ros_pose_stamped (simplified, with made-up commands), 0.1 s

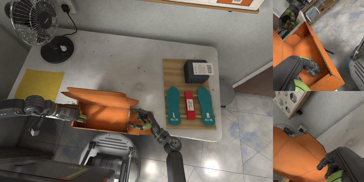R 296 -159 97, -2 99 -10, 100 2 -1, 30, tips 15 16 125, 15 78 125, 6 44 74, -10 41 66, -21 39 60. L 263 133 35, 3 2 -100, -3 100 2, 72, tips 15 -3 124, 24 -90 126, 7 -90 125, -10 -40 66, -21 -39 59. Base. Camera 173 -187 809, 35 4 -94, 14 -99 1
right_pose: {position: {x: 0.2959, y: -0.1587, z: 0.0965}, orientation: {x: -0.521, y: -0.527, z: -0.467, w: 0.483}}
right_gripper: {position: 0.0301}
right_thumb: {thumb_x: 0.0152, thumb_y: 0.0157, thumb_z: 0.1247}
right_index: {index_x: 0.0154, index_y: 0.0780, index_z: 0.1255}
right_middle: {middle_x: 0.0065, middle_y: 0.0436, middle_z: 0.0743}
right_ring: {ring_x: -0.0099, ring_y: 0.0406, ring_z: 0.0661}
right_little: {little_x: -0.0214, little_y: 0.0391, little_z: 0.0596}
left_pose: {position: {x: 0.2626, y: 0.1331, z: 0.0354}, orientation: {x: -0.014, y: 1.000, z: 0.008, w: 0.013}}
left_gripper: {position: 0.0722}
left_thumb: {thumb_x: 0.0146, thumb_y: -0.0032, thumb_z: 0.1244}
left_index: {index_x: 0.0236, index_y: -0.0904, index_z: 0.1255}
left_middle: {middle_x: 0.0067, middle_y: -0.0903, middle_z: 0.1253}
left_ring: {ring_x: -0.0095, ring_y: -0.0402, ring_z: 0.0655}
left_little: {little_x: -0.0211, little_y: -0.0392, little_z: 0.0592}
base: {forward: 0.0000, left: 0.0000, turn_left: 0.000}

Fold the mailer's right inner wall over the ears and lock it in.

right_pose: {position: {x: 0.2935, y: -0.1761, z: 0.0972}, orientation: {x: -0.518, y: -0.532, z: -0.466, w: 0.481}}
right_gripper: {position: 0.0303}
right_thumb: {thumb_x: 0.0153, thumb_y: 0.0155, thumb_z: 0.1247}
right_index: {index_x: 0.0155, index_y: 0.0779, index_z: 0.1255}
right_middle: {middle_x: 0.0065, middle_y: 0.0437, middle_z: 0.0744}
right_ring: {ring_x: -0.0099, ring_y: 0.0406, ring_z: 0.0662}
right_little: {little_x: -0.0211, little_y: 0.0391, little_z: 0.0596}
left_pose: {position: {x: 0.2622, y: 0.1326, z: 0.0350}, orientation: {x: -0.014, y: 1.000, z: 0.009, w: 0.014}}
left_gripper: {position: 0.0725}
left_thumb: {thumb_x: 0.0147, thumb_y: -0.0032, thumb_z: 0.1245}
left_index: {index_x: 0.0236, index_y: -0.0906, index_z: 0.1255}
left_middle: {middle_x: 0.0068, middle_y: -0.0903, middle_z: 0.1252}
left_ring: {ring_x: -0.0096, ring_y: -0.0402, ring_z: 0.0650}
left_little: {little_x: -0.0216, little_y: -0.0393, little_z: 0.0584}
